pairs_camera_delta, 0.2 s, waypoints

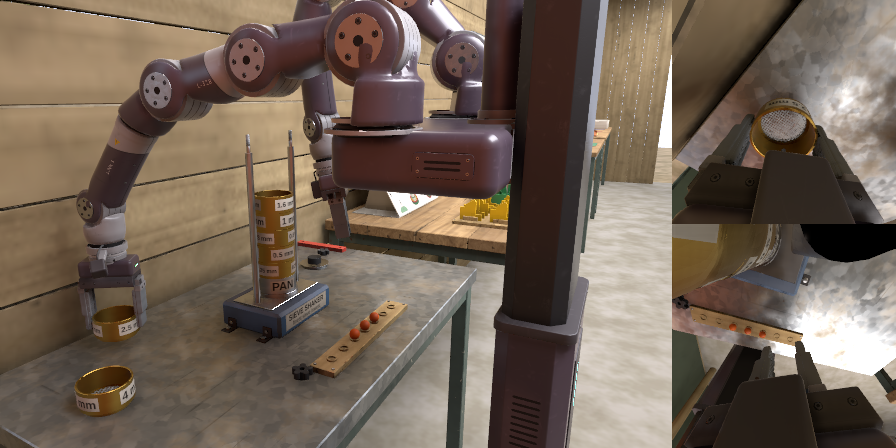R 15 14 1037, 19 97 14, 7 -15 99, 32. L -417 182 929, 1 97 24, 100 -3 7, 81. Base. Camera 1210, -2 -97 -24

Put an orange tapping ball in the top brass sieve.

R: position x=+16 y=+37 z=-4 rotation rx=+0.3 ry=+9.1 rz=-1.4 | L: position x=+19 y=-43 z=-12 rotation rx=-0.1 ry=+0.1 rz=-0.3 grip=-11 | base forward=+0 left=+0 turn_left=+0.0
